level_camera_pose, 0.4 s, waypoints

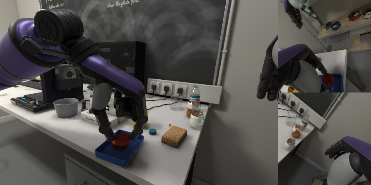R 396 102 389, 0 100 0, 51 0 86, 168, tips 26 -18 216, 37 182 218, 7 183 219, -22 184 213, -49 181 180. L -44 226 383, 2 100 2, -99 2 -12, 21, tips 27 -50 217, 26 -117 219, 12 -77 111, -17 -72 99, -38 -72 90. Camera 1045, 1 24 97, 100 -4 0
R599526347500600500551500586168t500500500i500500500m500500500r500500500l500500500 L489556346502600502401502488021t500500500i500500500m500500500r500500500l500500500

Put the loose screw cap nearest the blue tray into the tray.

L484561346500600500400500495007t501489497i501510497m500498498r499497499l500499499
